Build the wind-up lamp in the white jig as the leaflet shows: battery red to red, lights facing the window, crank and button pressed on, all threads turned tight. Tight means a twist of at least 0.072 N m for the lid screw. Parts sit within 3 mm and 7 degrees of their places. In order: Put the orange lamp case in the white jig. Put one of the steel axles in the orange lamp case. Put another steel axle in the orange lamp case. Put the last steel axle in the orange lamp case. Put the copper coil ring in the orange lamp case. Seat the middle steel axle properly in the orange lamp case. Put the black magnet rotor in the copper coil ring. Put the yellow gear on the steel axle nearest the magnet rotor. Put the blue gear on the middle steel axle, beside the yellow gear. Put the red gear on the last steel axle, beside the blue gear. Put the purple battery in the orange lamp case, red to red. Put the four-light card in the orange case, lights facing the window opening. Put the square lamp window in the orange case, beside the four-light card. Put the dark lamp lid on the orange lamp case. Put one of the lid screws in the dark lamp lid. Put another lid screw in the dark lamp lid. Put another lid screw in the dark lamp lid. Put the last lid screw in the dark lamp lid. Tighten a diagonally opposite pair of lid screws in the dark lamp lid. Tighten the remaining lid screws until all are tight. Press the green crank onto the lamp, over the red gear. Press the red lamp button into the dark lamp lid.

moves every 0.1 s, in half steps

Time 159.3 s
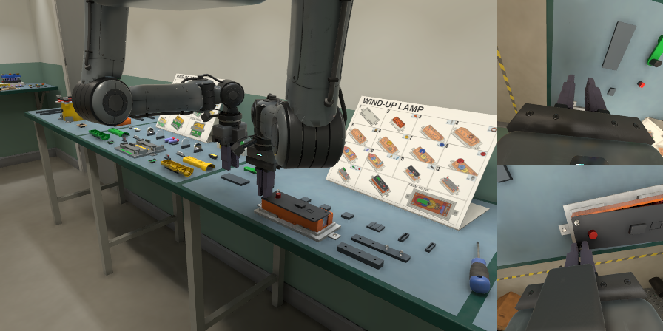C520 R511598468500600500569500428008e518533378 L487591501500600500571500570023e422531441

R507506501
R506506499
R507504496
R509506495
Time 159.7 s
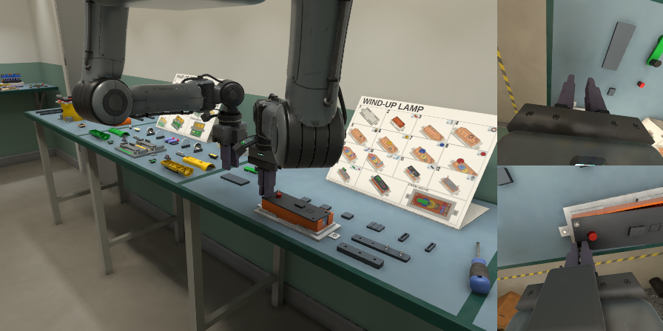C520 R512598468500600500569500428008e519533378 L487591501500600500571500570023e422531441

hold
R504506495
R505506493
hold
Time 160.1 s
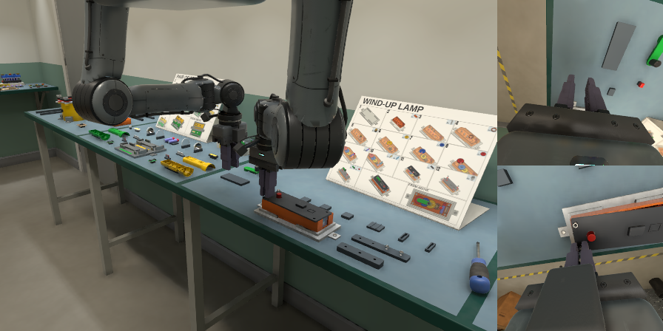C520 R512598468499600500570501428008e519533378 L487591501500600500571500570023e422531441

R505506493
R504506491
R502506492
R501506493
